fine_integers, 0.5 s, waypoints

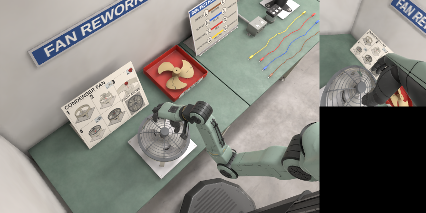R 533 147 268, 0 0 -100, 95 30 0, 85, tips 19 4 149, 27 108 150, 5 108 150, -16 109 146. Base. Camera 204 535 1406, 33 -33 -89, -64 -77 5
53327,14737,26844,18532,25351,-27,8542,1889,353,14876,2728,10781,15023,490,10830,14975,-1590,10888,14574,0,0,0

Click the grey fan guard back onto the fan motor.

done
